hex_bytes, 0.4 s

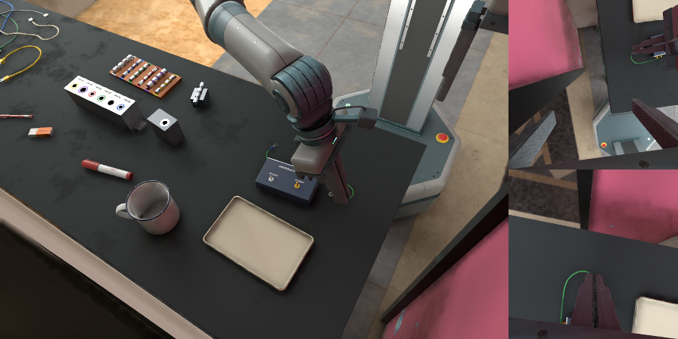R 102 615 333, 28 94 -19, -49 -3 -87, 3. L 291 392 337, 0 100 0, -85 0 53, 128. Camera 661, -9 83 55, 99 11 0

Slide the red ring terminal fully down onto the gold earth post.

59C82F5F5542A1A75DFF07FD8057FE800800800000
